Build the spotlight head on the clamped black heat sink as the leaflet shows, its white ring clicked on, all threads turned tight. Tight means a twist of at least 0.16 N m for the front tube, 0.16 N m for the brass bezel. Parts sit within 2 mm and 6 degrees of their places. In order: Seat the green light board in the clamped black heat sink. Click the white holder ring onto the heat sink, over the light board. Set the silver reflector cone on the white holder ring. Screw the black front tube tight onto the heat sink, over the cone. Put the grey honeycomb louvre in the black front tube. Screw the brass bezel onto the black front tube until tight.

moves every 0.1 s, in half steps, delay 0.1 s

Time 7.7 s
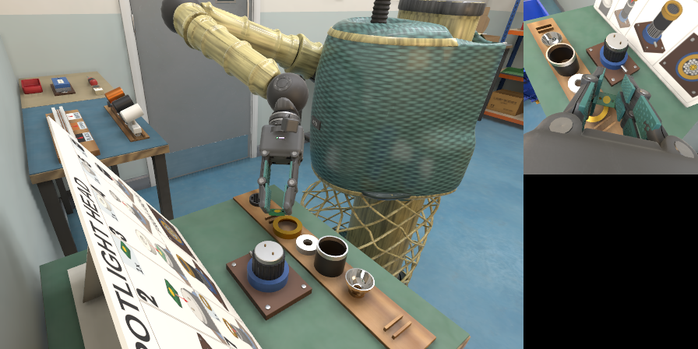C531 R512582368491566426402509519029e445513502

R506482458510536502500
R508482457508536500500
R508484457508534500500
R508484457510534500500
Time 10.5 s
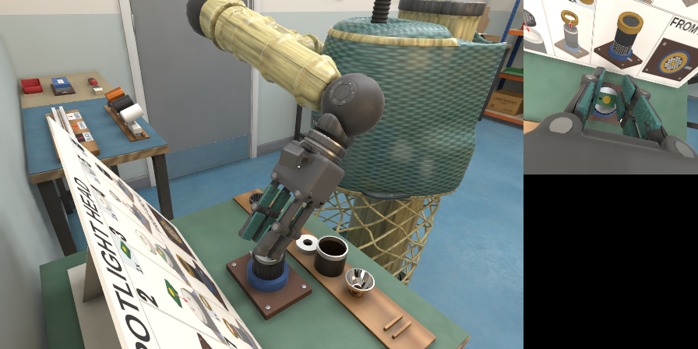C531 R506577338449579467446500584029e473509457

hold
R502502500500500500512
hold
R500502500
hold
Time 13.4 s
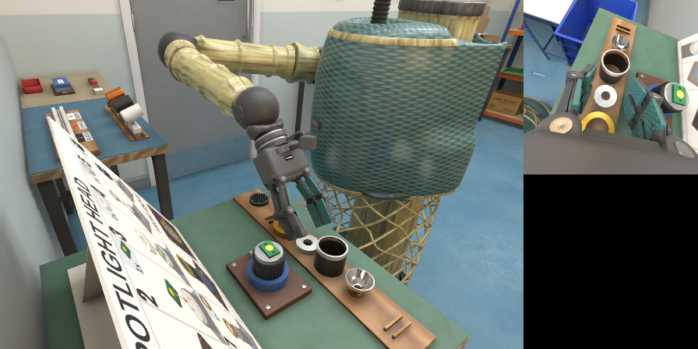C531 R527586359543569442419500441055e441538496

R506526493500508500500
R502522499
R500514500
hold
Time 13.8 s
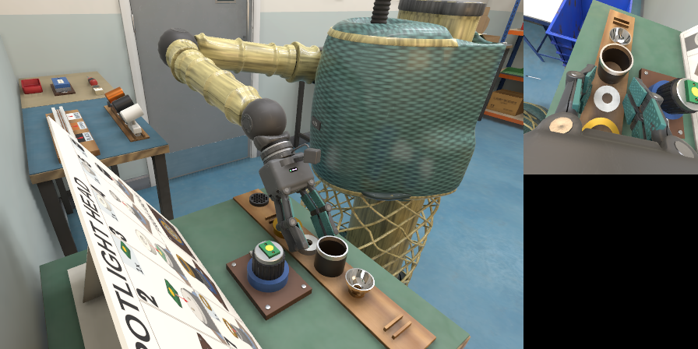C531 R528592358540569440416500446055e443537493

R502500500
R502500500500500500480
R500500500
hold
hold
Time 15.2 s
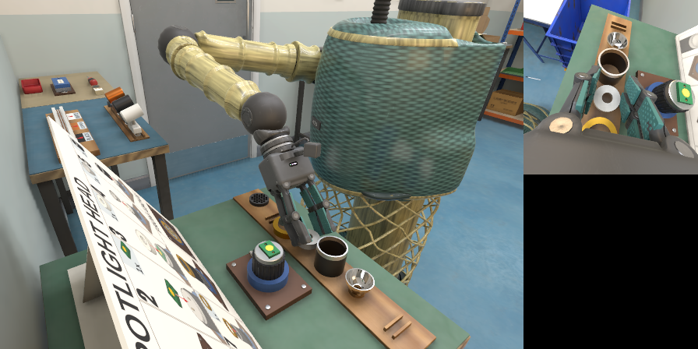C531 R527587358539569439416500446042e443535494

R449432482500504500500
R432444474500504500500
R425464470500504500500
R429480471500504500500
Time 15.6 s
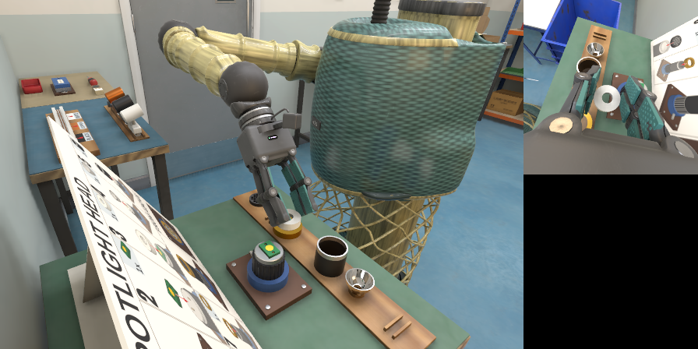C531 R515573353538569439414501448042e442531496

R445490479500504500500
R464498487
R481500493500502502500
R493500496
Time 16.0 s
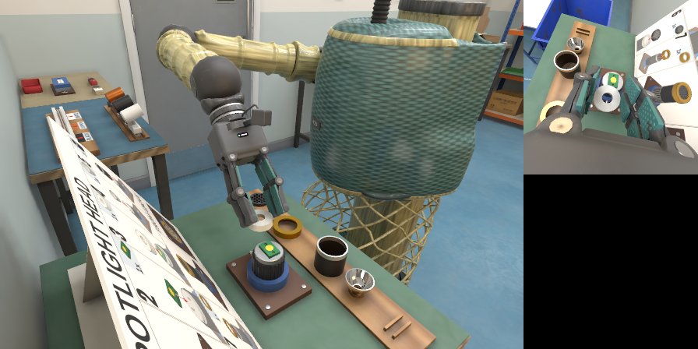C531 R504572349537569438413501450042e442534497

hold
hold
hold
R506500491497500497500
R511502480493500496500
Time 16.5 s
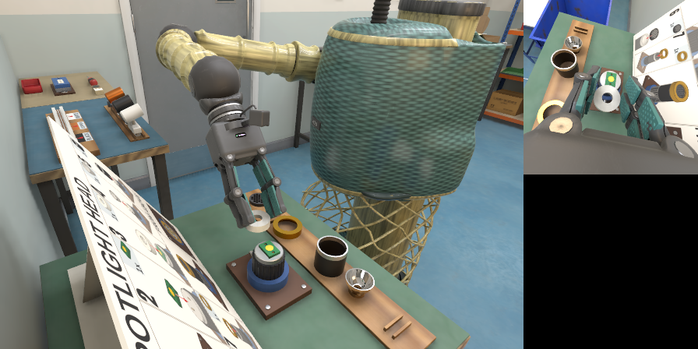C531 R504572349536569438413500450042e442534497

R516506469489500493500
R519506463487500493500
R516510469489500493500
R508512481491500496500
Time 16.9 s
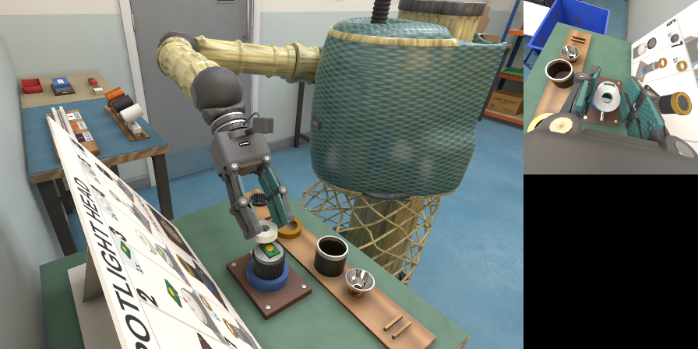C531 R507573343539563433413500450042e442539493

R506512491
R503510497
R503506497
R503502497
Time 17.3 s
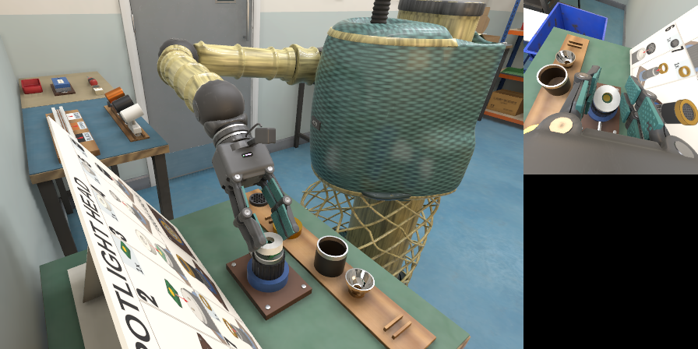C531 R508575340540560431413500450042e442543491

R503502497505502503500
R503502495513502507500
R505506495515500508500
R503506497513500507500
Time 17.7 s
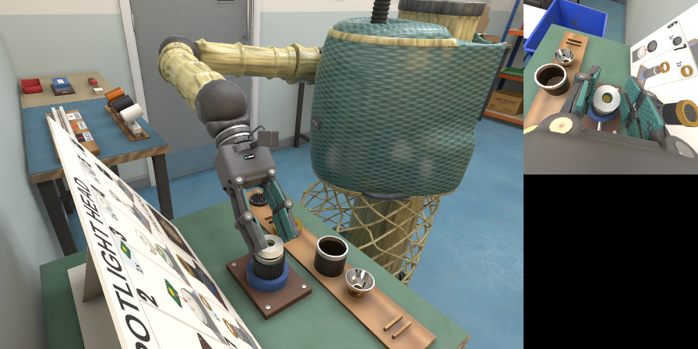C531 R509576339538564433413500451042e444540489

R502506499509500504500
hold
hold
R502510499
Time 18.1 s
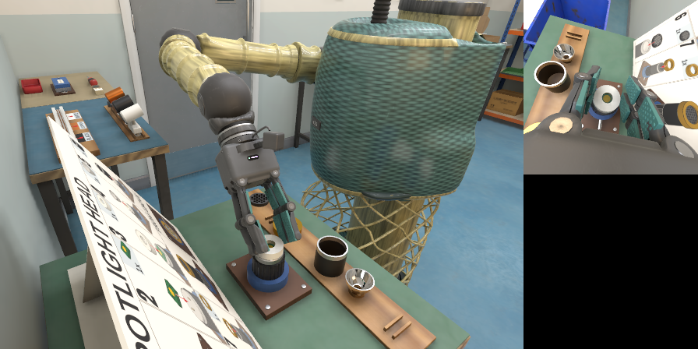C531 R509576339536569437413500450042e446536486

R503516497
R503522495
R504526493
R506526493
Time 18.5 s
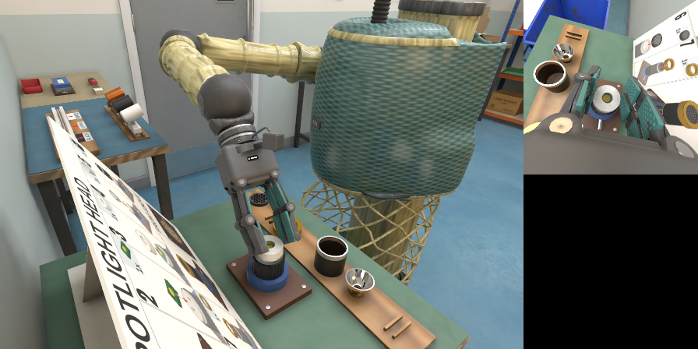C531 R509576339536569437413500451042e446536486

hold
R503518497
R502508499
R500500500
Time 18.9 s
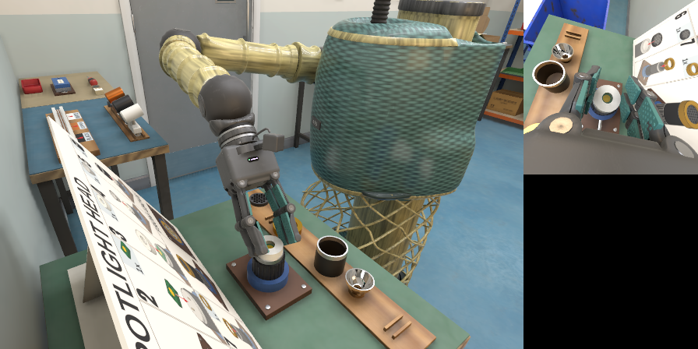C531 R509577339535569437413500451042e446536486

R500494502
hold
hold
R500494502500498500512
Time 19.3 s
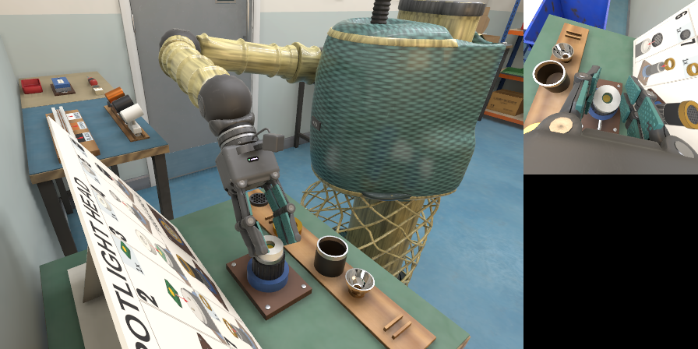C531 R509577339535569437413500451042e446536486

hold
R500498502
hold
R506494499
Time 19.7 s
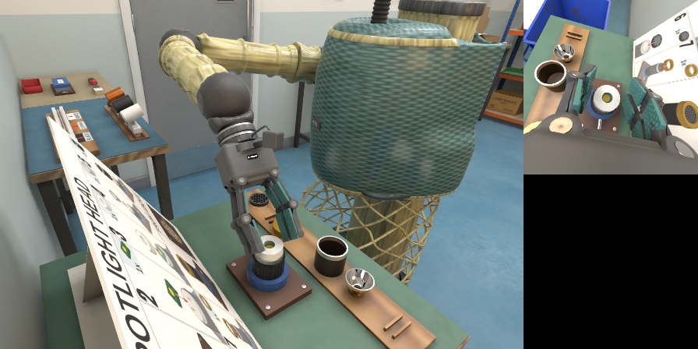C531 R509576339536569437413500450054e446536487

R515480499
R535476498500502500500
R564484497500504500503
R587498496498504500500
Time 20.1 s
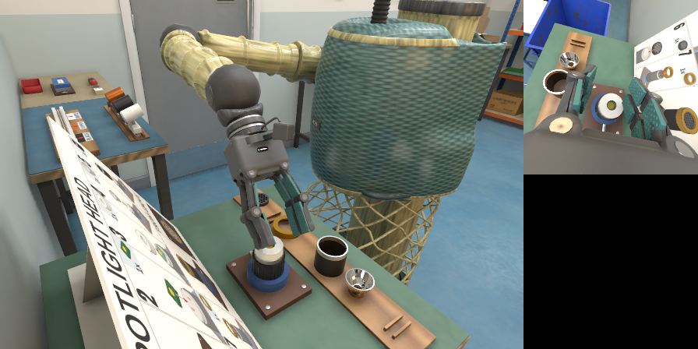C531 R514572338535569437413500451054e447533485

R598510494498504500500
R596522494
R590530494500504498500
R569530496499504498500
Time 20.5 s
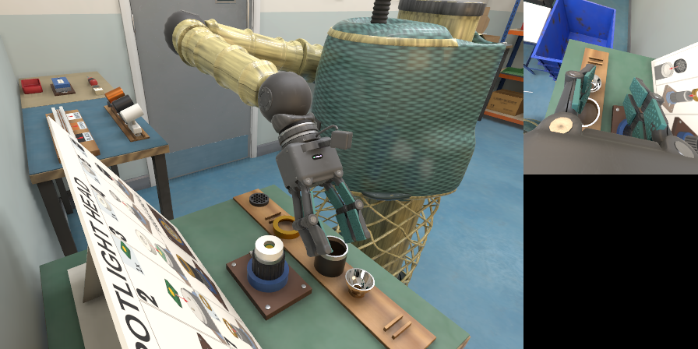C531 R535575337534569436412500453057e453524477

R543528500
R520518501
R508508500
hold
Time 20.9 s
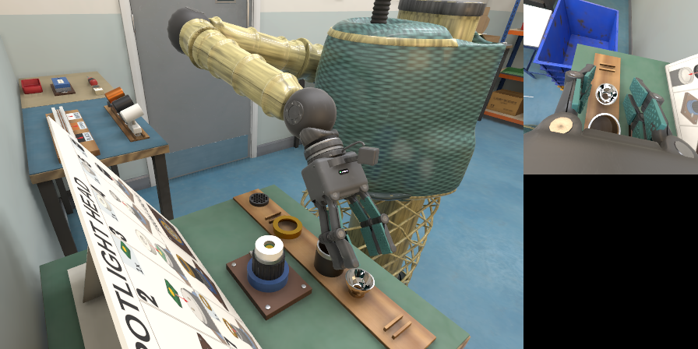C531 R543580337533568435411500455057e457522472

hold
hold
R502506492
R506512485
R506522483
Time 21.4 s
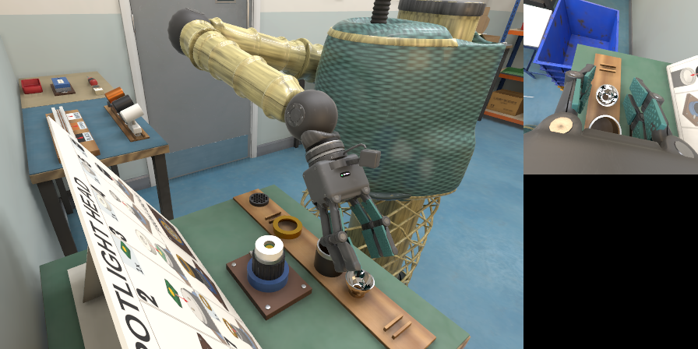C531 R544581336533568435411500455057e457522471

R503526486
R502524492
R502518499
R502512500
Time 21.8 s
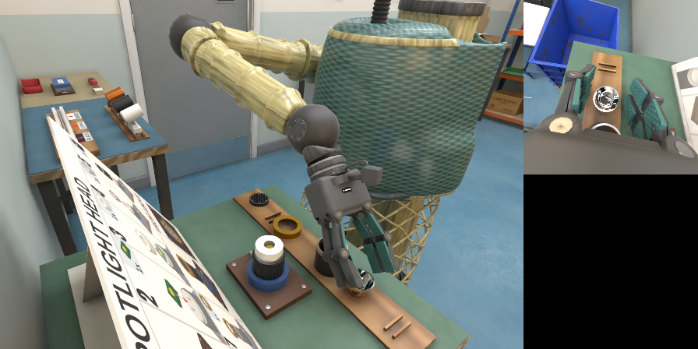C531 R544586333533568435411500455057e458525468

hold
hold
R500498500500500500485
hold
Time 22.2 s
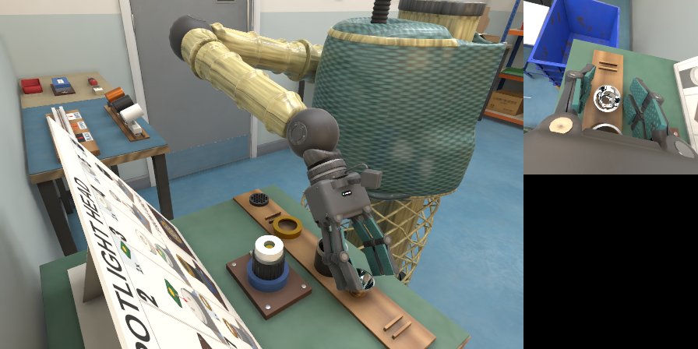C531 R544587333533568435411500455056e459526467

R500500500
hold
R500498500
R500490500
R500480500
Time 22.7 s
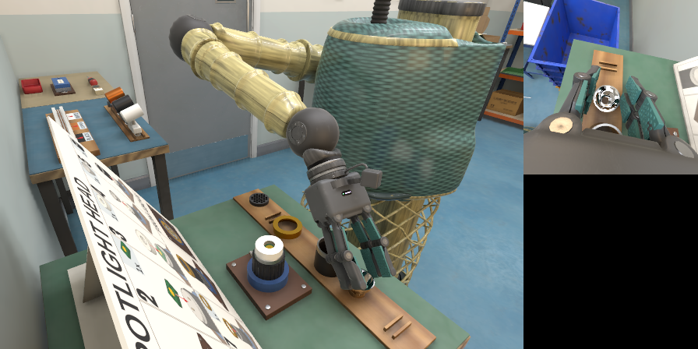C531 R544587333533568435411500455043e458526468

R495472503
R488464506
R466454515
R443448524
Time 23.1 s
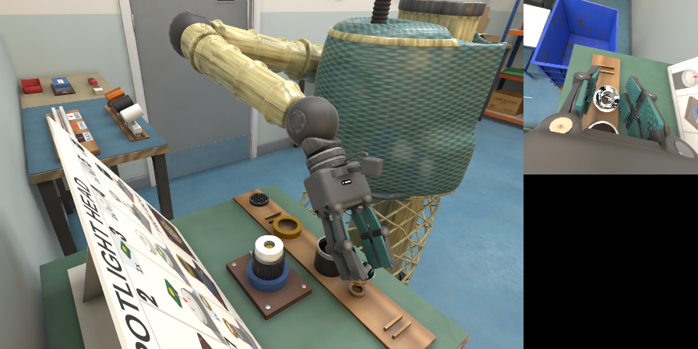C531 R544583334533568435411500455043e458523469

R425452532
R416462536
R411470537
R409476538
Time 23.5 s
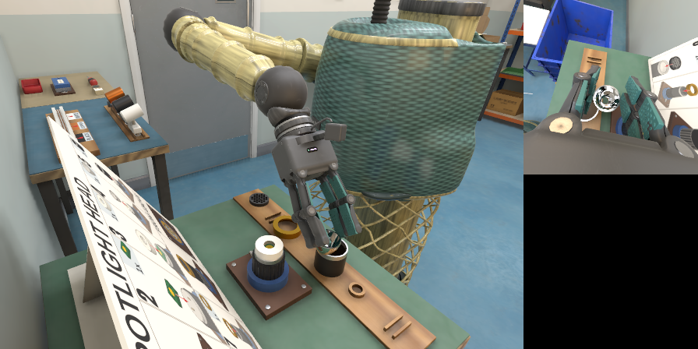C531 R528571340533568435411500455043e451523482

R411484537
R420488533
R443492524
R464496514
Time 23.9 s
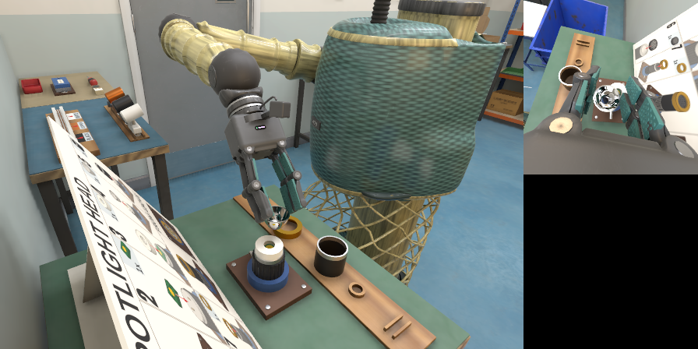C531 R509567348534568435411500454043e443528496

R482498506
R491498502
hold
hold
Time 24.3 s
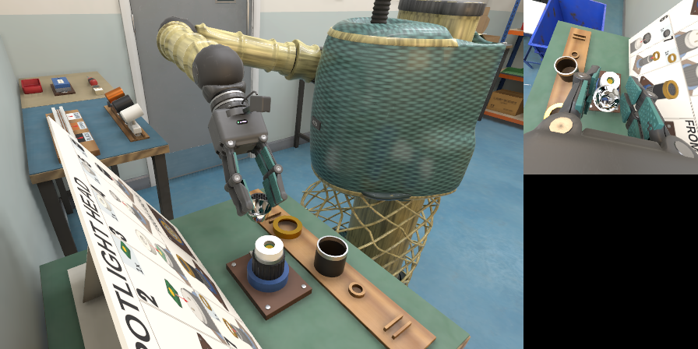C531 R504567350534568435411500454043e442529499

R502500500
hold
R500500498
R505500487
R512502474
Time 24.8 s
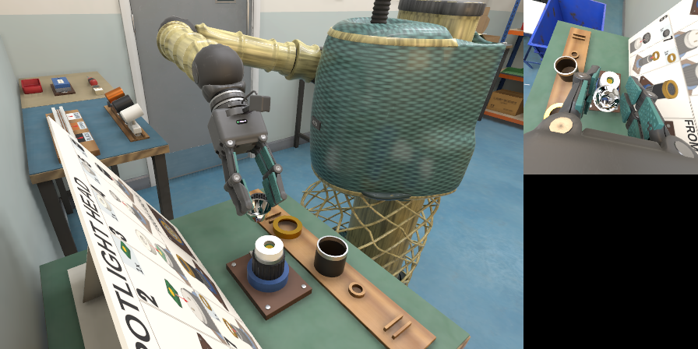C531 R504567350534568435411500455043e442529499

R520504459
R521504454
R518508459
R513510472
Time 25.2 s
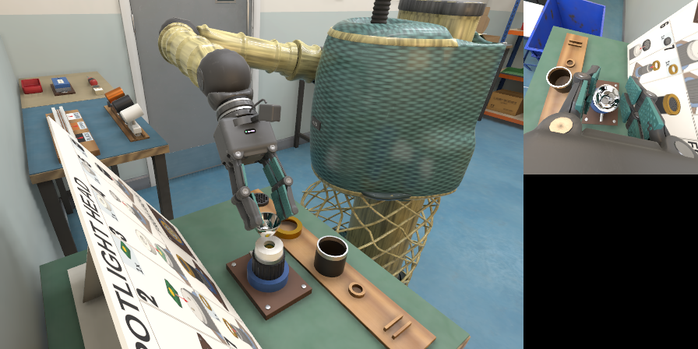C531 R508567341534568435411501454043e445529491

R505510487
R503510497
R500510500
R500510500
